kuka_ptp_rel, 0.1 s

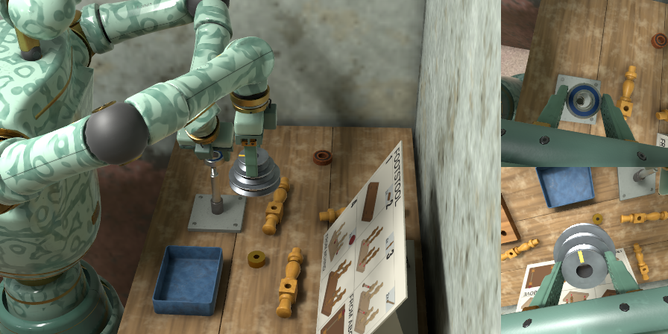R joints 135 22 -112 88 -89 101 -153, 514 -101 1074, -1 1 -100, 0 100 1, 56. L joints 116 11 -110 110 142 -123 43, 405 105 930, 3 50 -87, 100 -7 -1, 46. Torso joints 259. Base. Camera 659 -1313 1992, -10 79 -61, 100 8 -5

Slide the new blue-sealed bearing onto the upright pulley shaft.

R: GRIP(42.3)
L: GRIP(33.1)
